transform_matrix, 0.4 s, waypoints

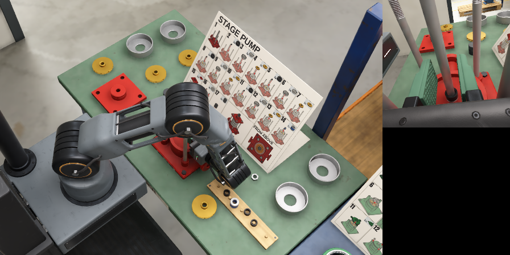R 376 -60 114, 0 100 -1, 100 0 1, 29. Base. Camera -99 -590 1254, 36 39 -85, 76 -65 2
matrix: -0.006 1.000 -0.003 0.376 0.009 0.003 1.000 -0.060 1.000 0.006 -0.009 0.114; gripper: 0.029
base: 0.000 0.000 0.000

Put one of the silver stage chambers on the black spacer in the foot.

matrix: -0.007 1.000 -0.003 0.375 0.070 0.003 0.998 -0.083 0.998 0.007 -0.070 0.168
